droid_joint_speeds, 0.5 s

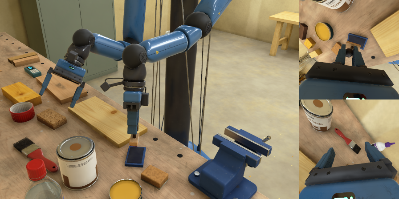R joints 28 2 116 3 -72 132, 537 -447 175, 66 -30 -68, 14 -85 51, 94. L joints -41 49 43 -12 -76 129, 619 -191 119, 33 -2 -94, -94 5 -33, 23. Torso joints 787. Camera 1319 -108 633, -86 -4 -50, -4 100 0

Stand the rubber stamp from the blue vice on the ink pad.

[0.00, 0.01, 0.01, 0.00, -0.02, 0.00, 0.00, 0.00, 0.00, 0.03, 0.00, -0.03, -0.01, 0.85, -0.074]
